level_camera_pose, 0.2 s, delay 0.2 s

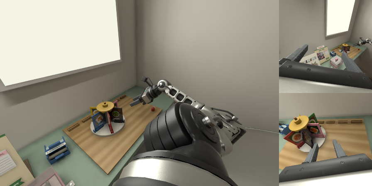R -35 351 540, -78 59 21, 27 1 96, 47. L -329 34 -229, -30 11 95, 94 22 27, 110. Base. Head -70 28. Camera 473, 0 47 88, 100 0 0
R491588385422559521527501596047 L418509193470511595594522527110 B500500500 E500500

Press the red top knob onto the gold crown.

R512596394421560513516500599047 E501500
